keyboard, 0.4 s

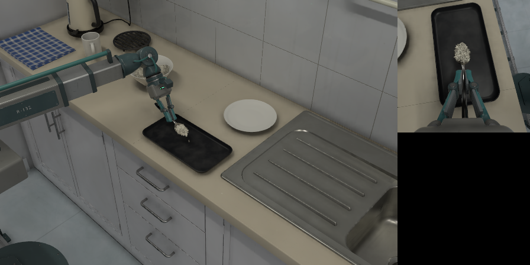R -121 1059 1363, 35 82 -44, -79 0 -62, 5. Base. Camera 1131, -1 64 77, 100 2 0

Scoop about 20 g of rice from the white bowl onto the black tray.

> d5 r4 s6 i12 j10 x5
